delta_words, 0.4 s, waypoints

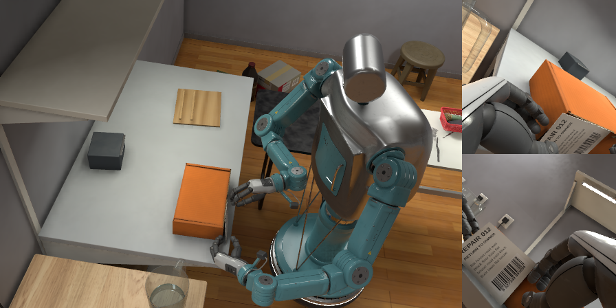R 136 1202 914, -70 68 -21, -65 -73 -20, 13, tips 15 33 124, 21 60 125, 4 61 126. L 103 1213 773, 2 26 97, 99 -17 2, 22, tips 15 -28 125, 22 -66 125, 4 -65 125. Base. Camera 2054, 7 73 69, 100 -10 0

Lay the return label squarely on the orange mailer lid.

Rt500500500i500500500m500500500 L away 12 tipaway 0t500500500i500500500m500500500
